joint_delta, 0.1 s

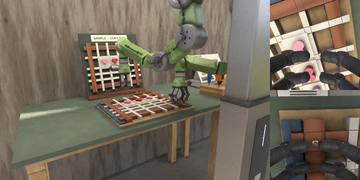R joints -45 -24 33 94 141 130 89, 270 37 876, -10 9 -99, 0 100 9, 15, tips 19 -15 130, 18 16 131, -18 14 130, -18 -14 130. L joints 14 -10 52 70 122 146 -91, 474 297 965, 0 0 -100, 95 -31 0, 14, tips 19 15 131, 18 -15 130, -18 -15 130, -18 15 130. Torso joints 819. Base. Camera -486 763 1210, 85 -47 -24, -49 -87 -3

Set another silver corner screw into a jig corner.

R501495518503483527483499i500500500m500500500r500500500 L459542466479521473517499t500500500i500500500m500500500r500500500 B500500500
